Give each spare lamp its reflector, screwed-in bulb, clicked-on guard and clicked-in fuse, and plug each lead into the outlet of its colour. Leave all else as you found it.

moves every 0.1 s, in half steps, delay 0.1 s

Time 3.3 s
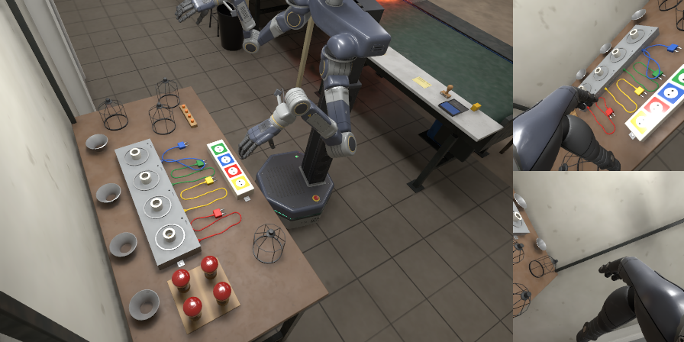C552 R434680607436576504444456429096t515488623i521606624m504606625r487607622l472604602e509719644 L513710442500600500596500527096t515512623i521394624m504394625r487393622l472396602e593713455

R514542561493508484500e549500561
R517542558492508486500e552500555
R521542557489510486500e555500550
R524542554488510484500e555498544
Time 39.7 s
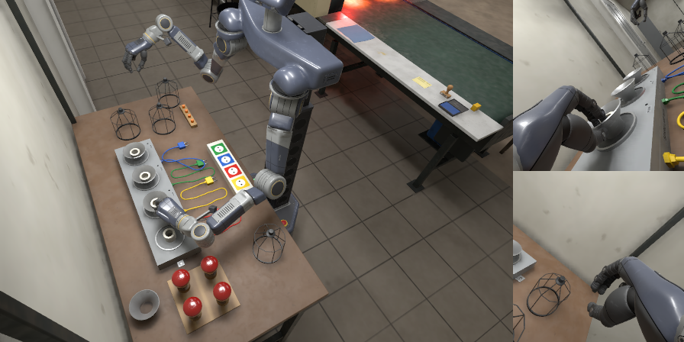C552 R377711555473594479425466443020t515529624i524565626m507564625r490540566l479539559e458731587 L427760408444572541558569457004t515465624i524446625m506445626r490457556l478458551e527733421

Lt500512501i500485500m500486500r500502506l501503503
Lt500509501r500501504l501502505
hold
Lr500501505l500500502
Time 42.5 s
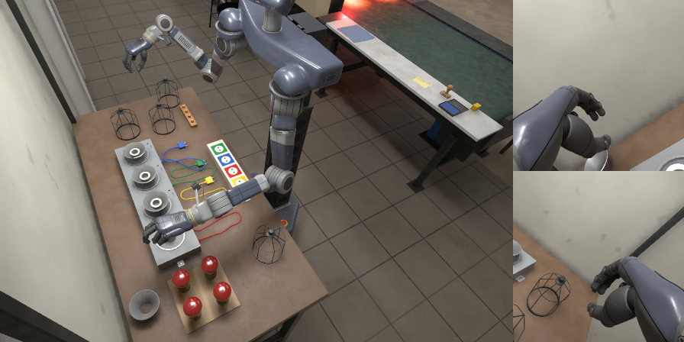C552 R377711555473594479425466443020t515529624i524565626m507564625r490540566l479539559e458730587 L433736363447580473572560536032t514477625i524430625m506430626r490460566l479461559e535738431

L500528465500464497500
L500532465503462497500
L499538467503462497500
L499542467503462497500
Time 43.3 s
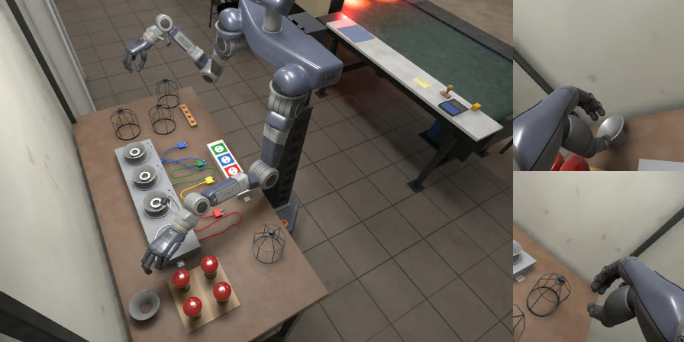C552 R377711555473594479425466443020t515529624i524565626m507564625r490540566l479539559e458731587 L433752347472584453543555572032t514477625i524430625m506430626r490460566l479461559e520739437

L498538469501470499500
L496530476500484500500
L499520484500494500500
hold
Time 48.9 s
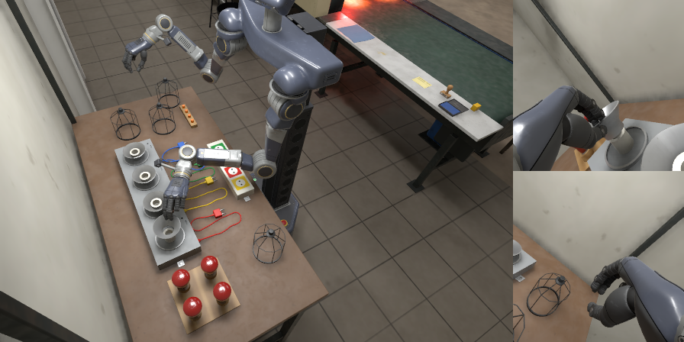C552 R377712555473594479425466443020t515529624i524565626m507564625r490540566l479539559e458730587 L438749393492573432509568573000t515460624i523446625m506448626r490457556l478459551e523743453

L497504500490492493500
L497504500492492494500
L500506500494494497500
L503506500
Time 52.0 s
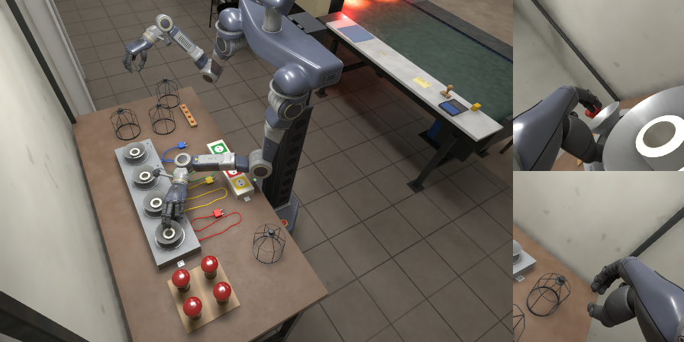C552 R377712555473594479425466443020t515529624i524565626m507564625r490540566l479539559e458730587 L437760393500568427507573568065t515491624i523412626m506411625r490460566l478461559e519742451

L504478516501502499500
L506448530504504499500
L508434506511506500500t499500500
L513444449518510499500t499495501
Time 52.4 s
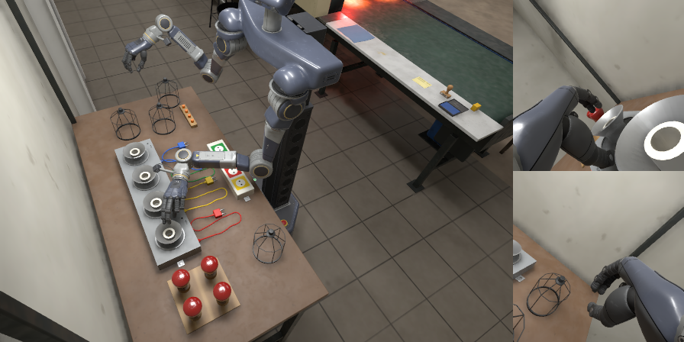C552 R377712555473594479425466443020t515529624i524565626m507564625r490540566l479539559e458731587 L437754397499569428509572569074t516500623i523412626m506411625r490460566l478461559e520742452

L518454406526514498500
L521458394526516498500t500496501
L524462395526516498500t500498500
L531466396524514496500
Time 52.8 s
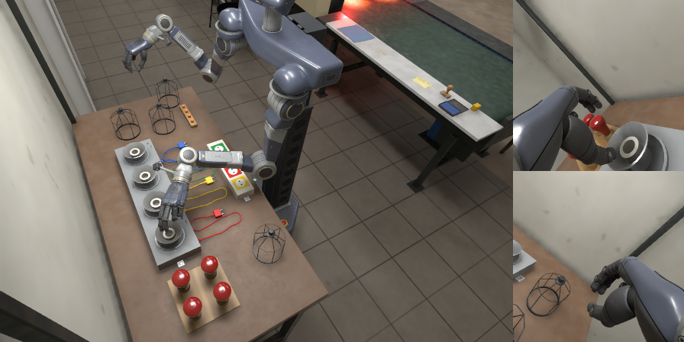C552 R377711555473594479425466443020t515529624i524565626m507564625r490540566l479539559e458730587 L440744381494581441517559579069t515496624i523412626m506411625r490460566l478461559e521742450

L541472398524514496500
L549482401526516495500
L558488404526516495500
L565494408526514495500e493480440
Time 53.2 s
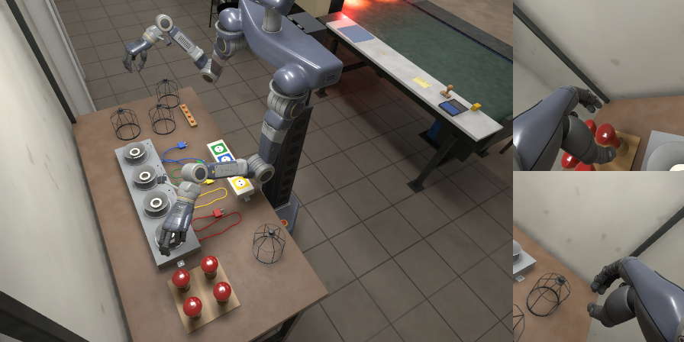C552 R377712555473594479425466443020t515529624i524565626m507564625r490540566l479539559e458730587 L448738359492591459528541587068t515495624i523412626m506411625r490460566l478461559e517740443

L573502417524514494500
L581508426524516494500
L588514439526516492500
L593520453524514491500
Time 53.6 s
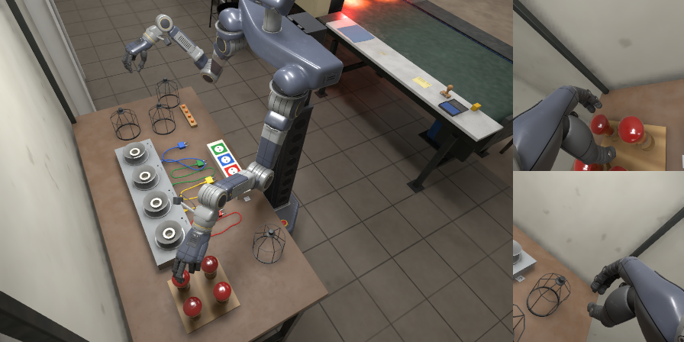C552 R377711555473594479425466443020t515529624i524565626m507564625r490540566l479539559e458731587 L464739341493597479540523589068t515495624i523412626m506411625r490460566l478461559e517735430

L593528464521512491500
L589538471520512492500
L567550481516510493500
L534564492
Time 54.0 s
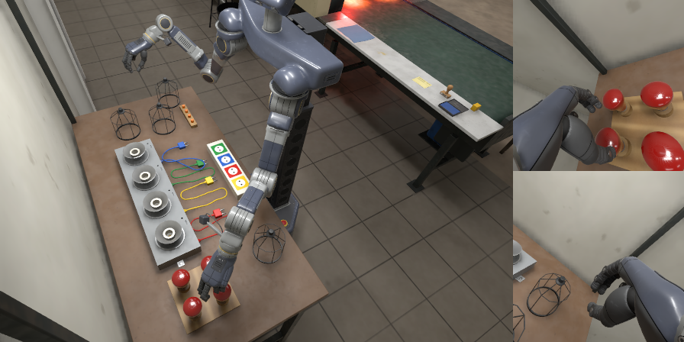C552 R377711555473594479425466443020t515529624i524565626m507564625r490540566l479539559e458731587 L484745333498600496549504587068t515495624i523412626m506411625r490460566l478461559e521731421

L510558499501500499500
L501534501
L501512501
hold
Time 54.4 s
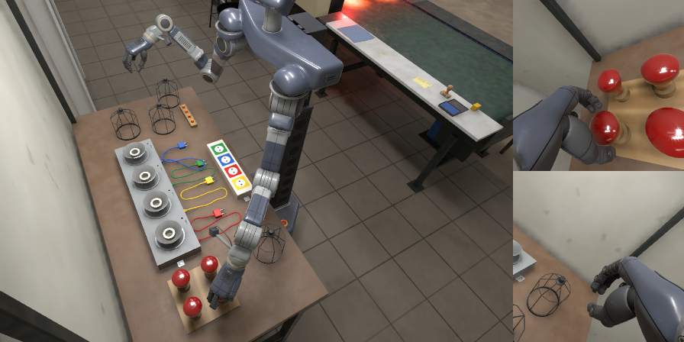C552 R377711555473594479425466443020t515529624i524565626m507564625r490540566l479539559e458730587 L488756332500600500551500586068t515495624i523412626m506411625r490460566l478461559e523733422

hold
hold
Lt500495500i500504500m500505500
hold
Lt500495500i500504500m500505500
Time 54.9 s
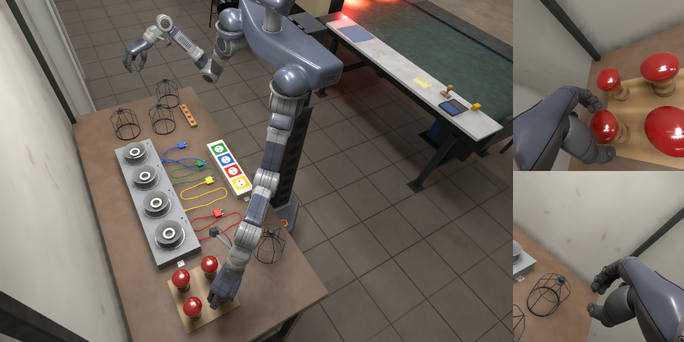C552 R377711555473594479425466443020t515529624i524565626m507564625r490540566l479539559e458731587 L489757332500600500551500586066t515494624i523413626m506413625r490460566l478461559e523733423

Lt500495500i500504500m500505500
Li500504500m500505500
Lt500496500i500504500m500505500
Lt500501500i500504500m501500500
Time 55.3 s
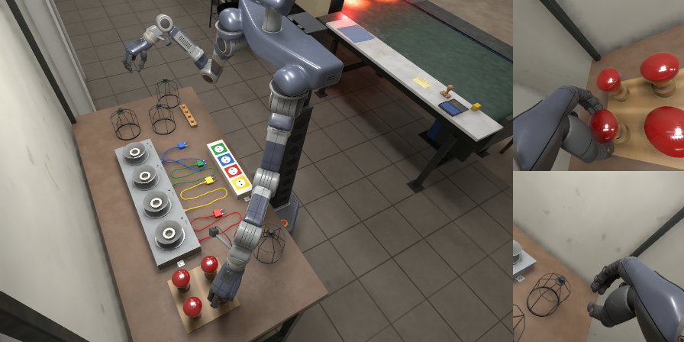C552 R377711555473594479425466443020t515529624i524565626m507564625r490540566l479539559e458731587 L488757332500600500551500586054t515488624i523418626m506419625r490460566l478461559e523733423

Li501500500m501500500
Lt500493499i500502499m500503499r500500499l501500499
Lt501485498i500505499m499507498r500500497l501500497
Lt501481498i499508499m499509498
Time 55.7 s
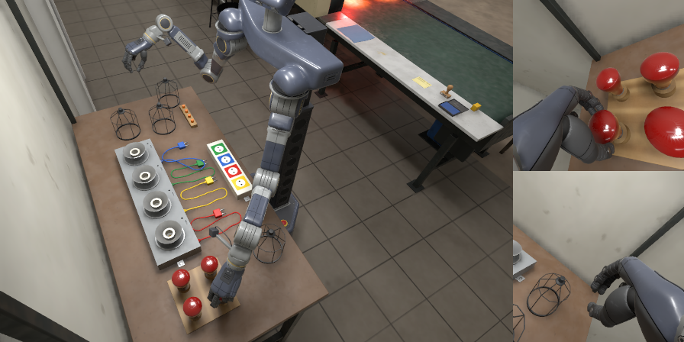C552 R377711555473594479425466443020t515529624i524565626m507564625r490540566l479539559e458731587 L488757332500600500551500586054t515488624i524419625m507420625r490460566l479461559e523733423

Lt501483498r500500497l501500497
Lt501482498i499509499m500510498r500500497
Lr500500497l501499498
Lr500500497l500500498
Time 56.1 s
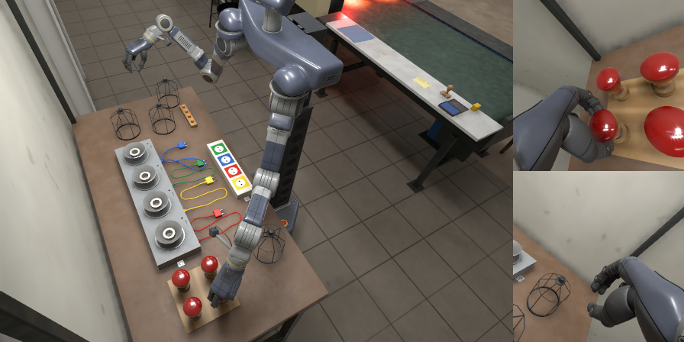C552 R377711555473594479425466443020t515529624i524565626m507564625r490540566l479539559e458731587 L488757332500600500551500586051t515486624i524420625m506421625r490460561l479461555e523733423

hold
Lr500499497l500500498
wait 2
Lr499499499l500499499
hold
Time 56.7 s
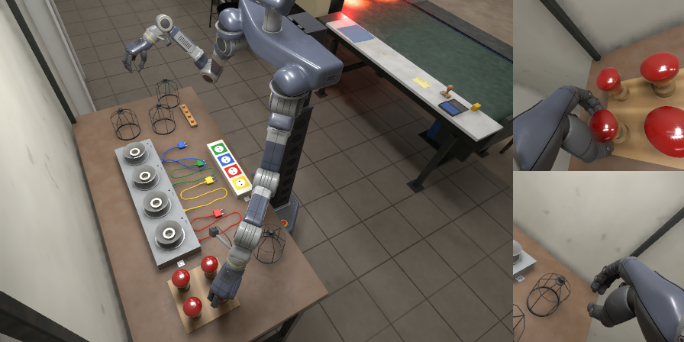C552 R377711555473594479425466443020t515529624i524565626m507564625r490540566l479539559e458731587 L488757332500600500551500586051t515486624i524420625m506421625r490459557l479460552e523733423

hold
Lt500482497r500499499l500499499
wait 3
L501500501
L503500503
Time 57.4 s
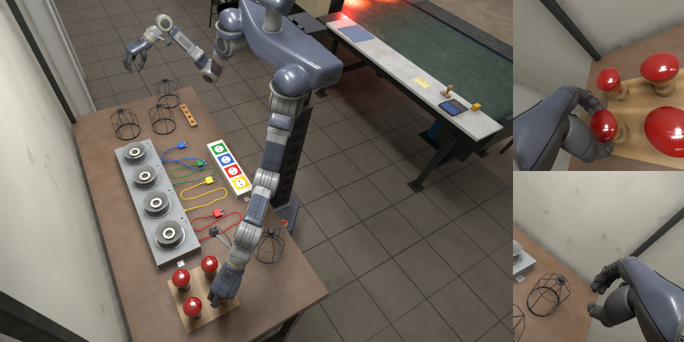C552 R377711555473594479425466443020t515529624i524565626m507564625r490540566l479539559e458731587 L488757332500600500551500586051t515486624i524420625m506421625r490458556l478459551e523733423

hold
hold
hold
L501494501
L501482501
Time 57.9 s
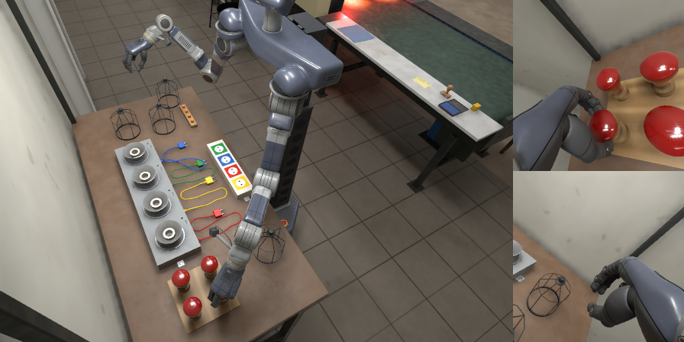C552 R377711555473594479425466443020t515529624i524565626m507564625r490540566l479539559e458731587 L489757332500600500551500586051t515486624i524420625m506421625r490458556l478459551e523733423

L500446500
L501410501
L500392503500502500500
L494396508501504499500
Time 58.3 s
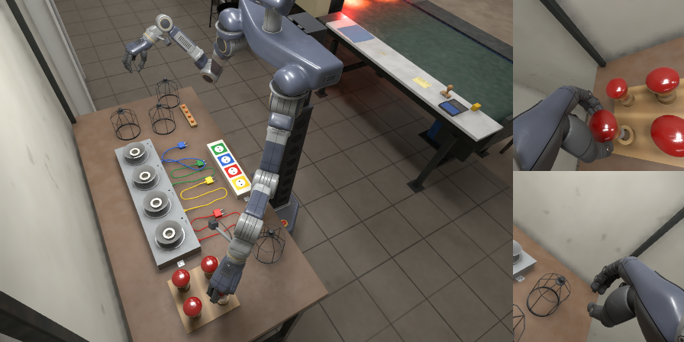C552 R377711555473594479425466443020t515529624i524565626m507564625r490540566l479539559e458731587 L488743332500600500551500586051t515486624i524420625m506421625r490458556l478459551e522731419

L472418529501504499500
L449444551500504500500
L432470567500504500500
L424490574500504500500
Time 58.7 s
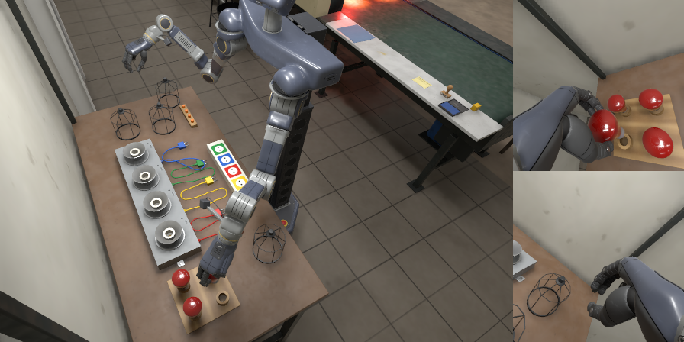C552 R377711555473594479425466443020t515529624i524565626m507564625r490540566l479539559e458731587 L480728340500600499554500584051t515486624i524420625m506421625r490458556l478459551e518726415

L423500576
L424500577501504501500
L424498574
L424500574500504500500
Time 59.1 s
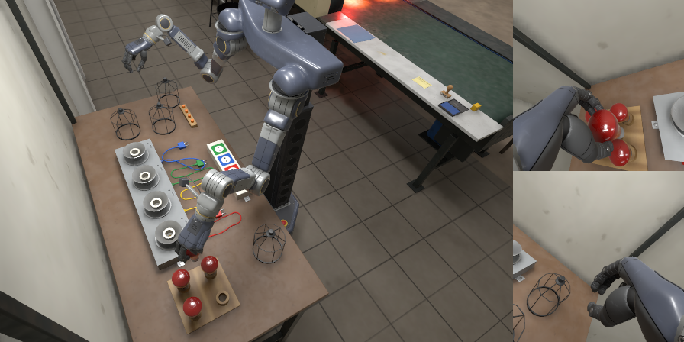C552 R377711555473594479425466443020t515529624i524565626m507564625r490540566l479539559e458731587 L463727357500600500556500583051t515486624i524420625m506421625r490458556l478459551e512729421

L424500574e478502518
L424498574501504501500
L424498574
L424498574500504500500
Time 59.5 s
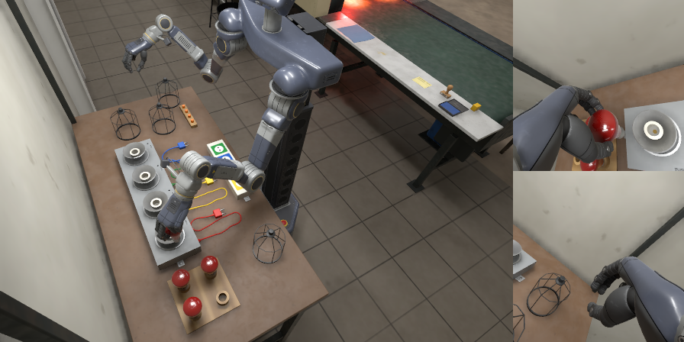C552 R377712555473594479425466443020t515529624i524565626m507564625r490540566l479539559e458731587 L446727373500600500558500581051t515486624i524420625m506421625r490458556l478459551e507730426

L424500577
L428498579501504501500
L433498580
L437498585500504500500
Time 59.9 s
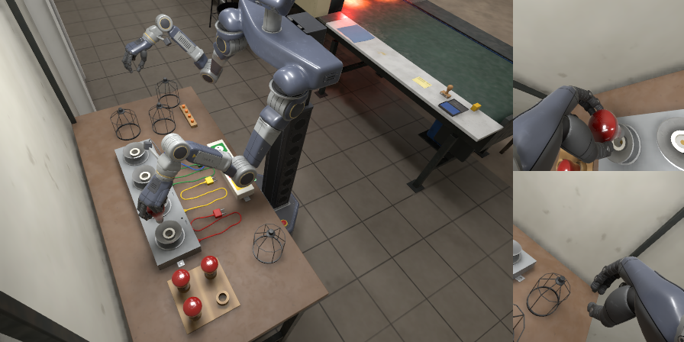C552 R377712555473594479425466443020t515529624i524565626m507564625r490540566l479539559e458731587 L429727390500600500560500580051t515486624i524420625m506421625r490458556l478459551e500728431

L440500587500504500500
L445498590
L451498593500504500500i498509499m501509498r500499499
L455498595500504500500
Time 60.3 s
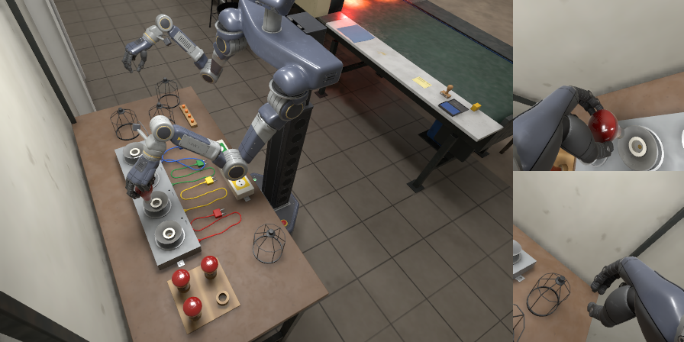C552 R377712555473594479425466443020t515529624i524565626m507564625r490540566l479539559e458731587 L415727410500600500562500579051t515486624i524420625m506421625r490458556l478459551e493726436

L456500596501504501500
L458498598
L459498596500504500500e467478529
L459498596500504500500
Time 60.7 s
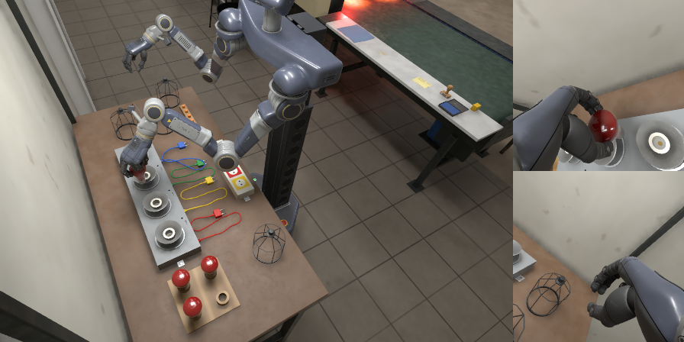C552 R377712555473594479425466443020t515529624i524565626m507564625r490540566l479539559e458731587 L405727432500600500564500577051t515486624i523420625m507421625r490457556l478459551e486723444

L459500596
L458498598501504501500
L459498596
L459498596500504500500
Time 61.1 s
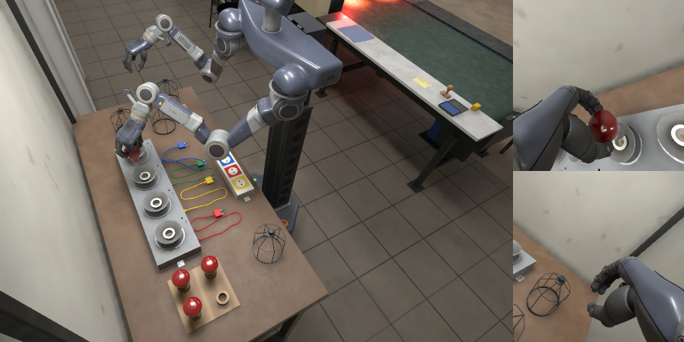C552 R377712555473594479425466443020t515529624i524565626m507564625r490540566l479539559e458731587 L395727454500600500566500575051t515486624i523420625m507421625r490457556l478459551e478717452

L459498596
L461502592501504501500
L471528569
L483554541
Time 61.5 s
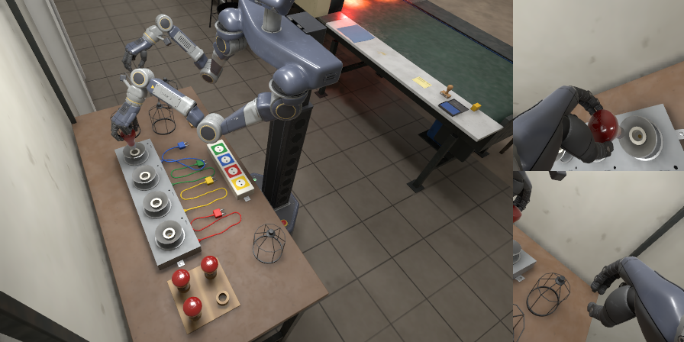C552 R377712555473594479425466443020t515529624i524565626m507564625r490540566l479539559e458731587 L386729474500600500568500574051t515486624i523420625m507421625r490457556l478459551e471708464

L495550515
L503528503
L504510499
hold
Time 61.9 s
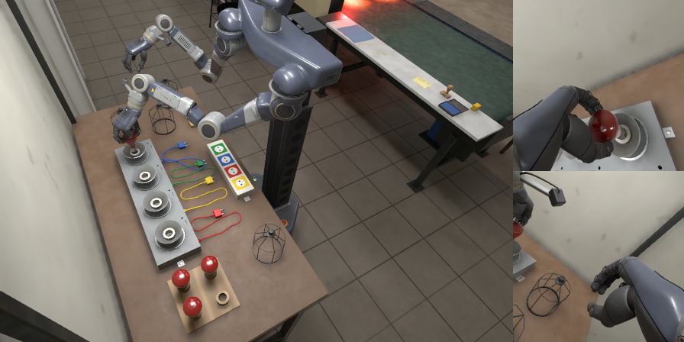C552 R377712555473594479425466443020t515529624i524565626m507564625r490540566l479539559e458731587 L384738478500600500568500574051t515486624i523420625m507421625r490457556l478459551e472709467

hold
hold
hold
L503498497
L504498496
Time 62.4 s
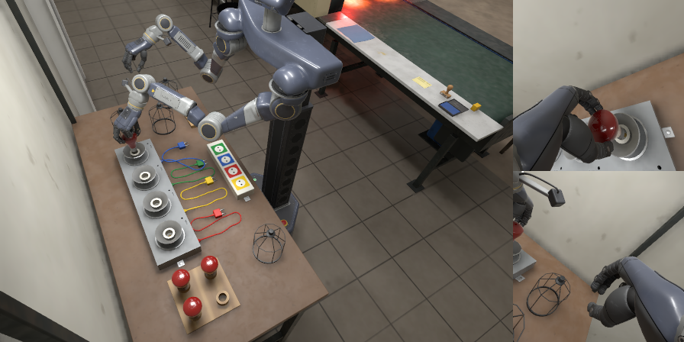C552 R377712555473594479425466443020t515529624i524565626m507564625r490540566l479539559e458731587 L384738478500600500568500573051t515486624i523420625m507421625r490457556l478459551e472709467

hold
hold
hold
L503502497503500500500
L504504496504500502500
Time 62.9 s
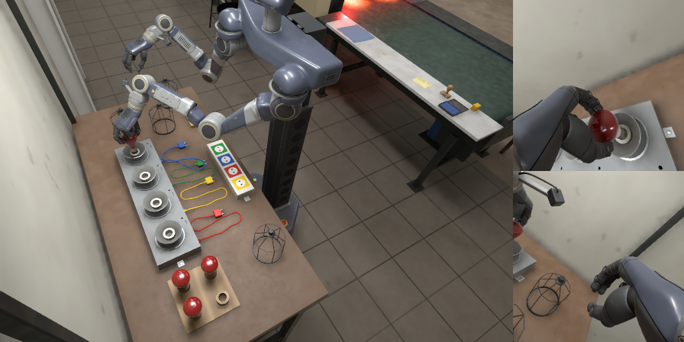C552 R377712555473594479425466443020t515529624i524565626m507564625r490540566l479539559e458731587 L384738478500600500568500574051t515486624i523420625m507421625r490457556l478459551e472709467

L504506496
L504508499
L503512500
L501516501499500499500
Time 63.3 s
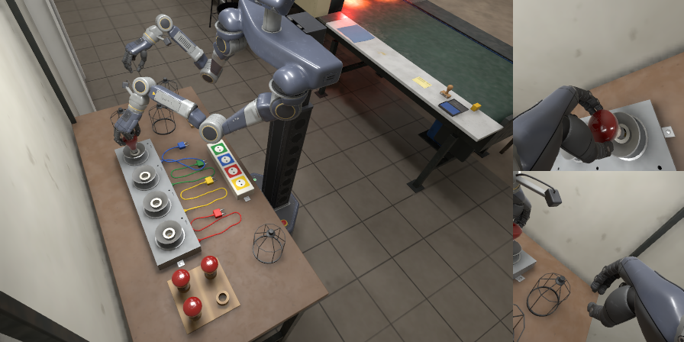C552 R377712555473594479425466443020t515529624i524565626m507564625r490540566l479539559e458731587 L384740477500600502568499574051t515486624i523420625m507421625r490457556l478459551e473711466

L501514501497500500500
L503510500496508501500
L504506499497544500500
L503502497500584500500
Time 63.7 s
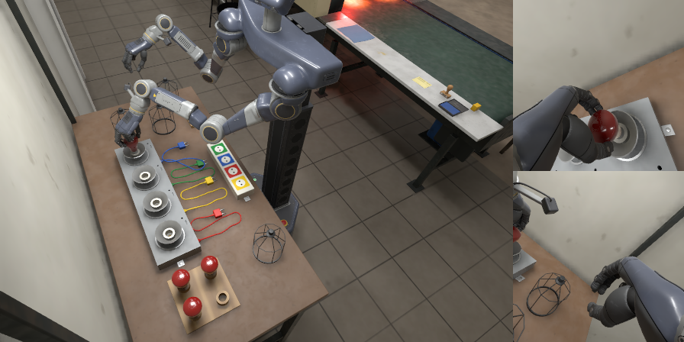C552 R377712555473594479425466443020t515529624i524565626m507564625r490540566l479539559e458731587 L384743478500600500570500572051t515487624i523421625m507421625r490457556l478459551e474712466

L503502497500602500500
L503502497500606500500e521520444
L503502497500606500500
L504502499500606500500
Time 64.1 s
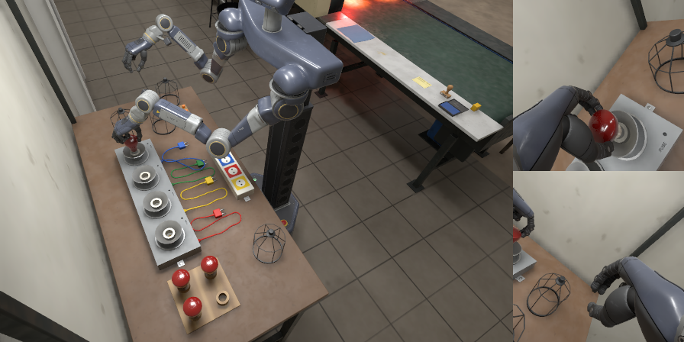C552 R377711555473594479425466443020t515529624i524565626m507564625r490540566l479539559e458730587 L384743478501600500600499500051t515487624i523421625m507421625r490457556l478459551e479719456

L503502497501606501500
L503500497503600500500
L503500497503562500500
L504500499501522501500
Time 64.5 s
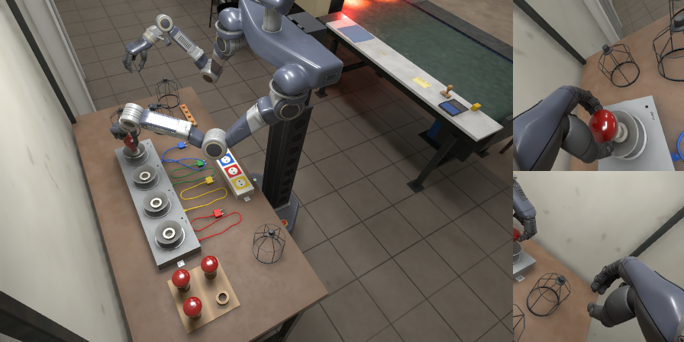C552 R377712555473594479425466443020t515529624i524565626m507564625r490540566l479539559e459730587 L384743478500600500575500433051t516487624i523420625m507421625r490457556l478459551e476713449

L504498499
hold
Lt500486498i499507499m500506499
Lt500495500i500502500m500502500
Lt500501500i500499500m500499500
Lt500502500i500498500m500498500
Lt500503500i500497500m500497500
Lt500504500i500496500m500496500
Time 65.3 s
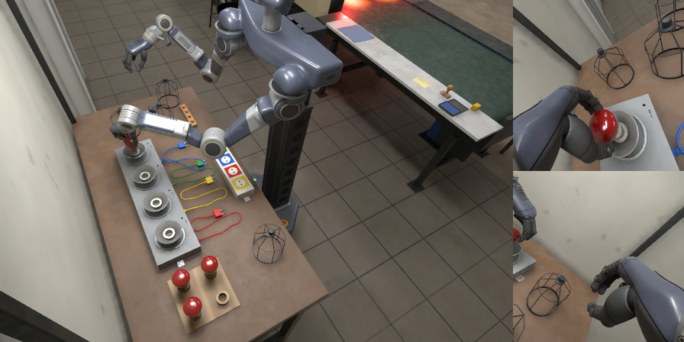C552 R377712555473594479425466443020t515529624i524565626m507564625r490540566l479539559e459730587 L384743478500600500572500430055t516489624i523418625m506419625r490457556l478459551e475711448

Lt500506500i500493500m500493500r500502504l500500503
Li500496500r500501503l500501503
Lt499503500r500502506l501502506
Lr500501504l500501504
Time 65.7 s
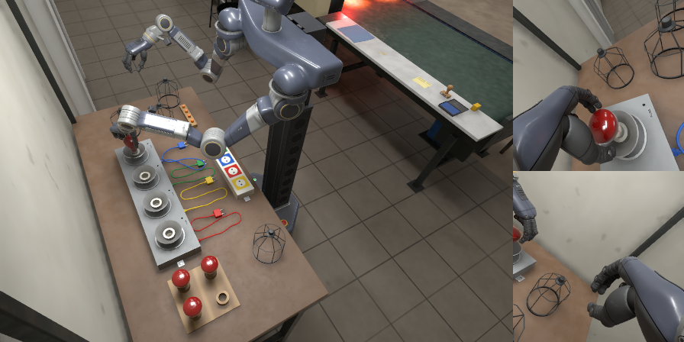C552 R377712555473594479425466443020t515529624i524565626m507564625r490540566l479539559e459730587 L384743477500600500572500430067t516494624i523412625m507412625r490459559l478459553e475711448

Ll500500503
L503494500r500500502l500500502
L503482497r500500502
L506452486500498500500r500500502
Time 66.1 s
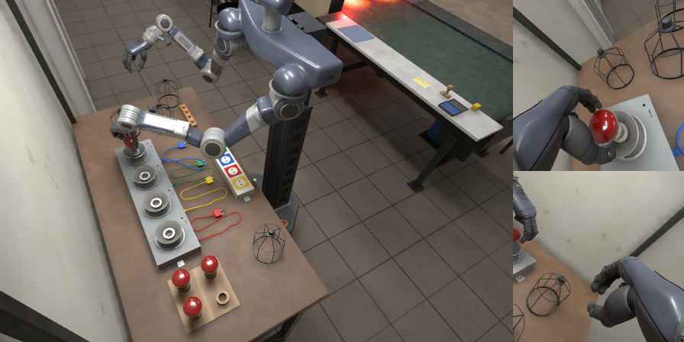C552 R377712555473594479425466443020t515529624i524565626m507564625r490540566l479539559e459730587 L384742478500600500572500430068t515495624i523412625m507412625r490460563l478460558e475711448

L512430469500494500500r500500502l501500501
L523450440500488500500r500500502
L532486409500484500500
L537508396500482500500
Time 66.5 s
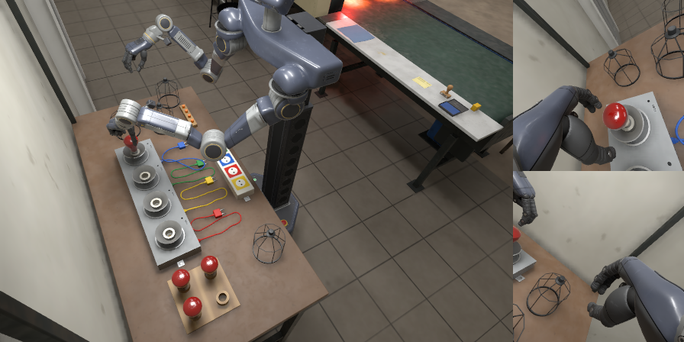C552 R377712555473594479425466443020t515529624i524565626m507564625r490540566l479539559e459730587 L387732468500600500576500435068t515495624i523412625m507412625r490460566l479461559e475710444

L535510395500482500500
L537510396501482499500
L538510398500480500500
L542510399499480499500
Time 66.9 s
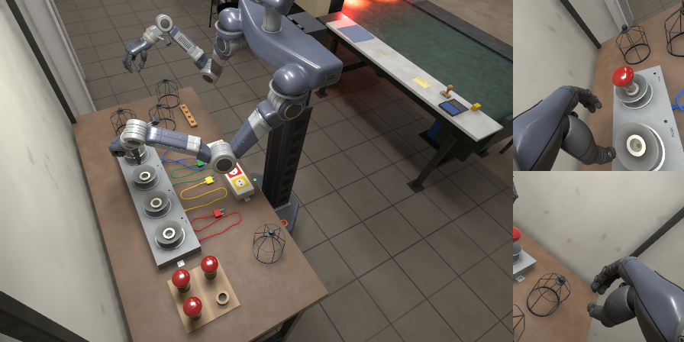C552 R377712555473594479425466443020t515529624i524565626m507564625r490540566l479539559e459730587 L395734445500600501585501447068t515495624i523412625m507412625r490460566l479461559e483717436

L547508401499482499500
L551508402500482500500
L554508405500482500500
L559510408500482500500
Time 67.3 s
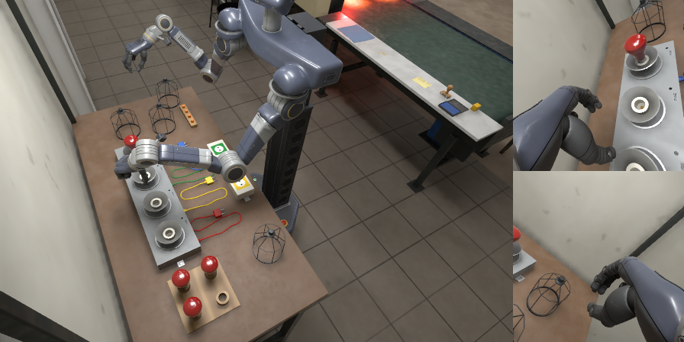C552 R377712555473594479425466443020t515529624i524565626m507564625r490540566l479539559e459730587 L405737423500600500591500460068t515495624i523412625m507412625r490460566l479461559e491721430

L562510411500480500500
L566508413499480499500
L569508416499482499500
L572508419500482500500
